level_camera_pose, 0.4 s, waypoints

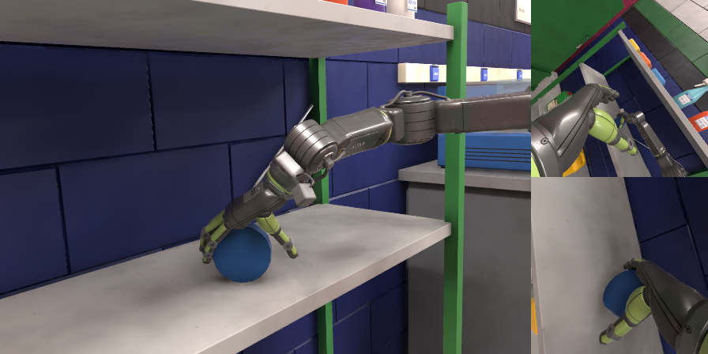R -39 258 766, 0 95 33, -100 0 0, 96, tips 15 -26 115, 21 120 115, 4 120 117, -13 121 113, -28 117 92. L 325 12 449, -46 -6 89, 89 -3 46, 96, tips 15 12 123, 21 -106 124, 4 -106 125, -13 -107 122, -28 -104 102. Camera 1151, -1 15 99, 100 5 0
R490564441500595533400500500096t500500500i500500500m500500500r500500500l500500500 L581503362454494589589497546096t500500500i500500500m500500500r500500500l500500500

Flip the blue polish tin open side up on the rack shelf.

R490562442500599488400501501096t500501500m499500500
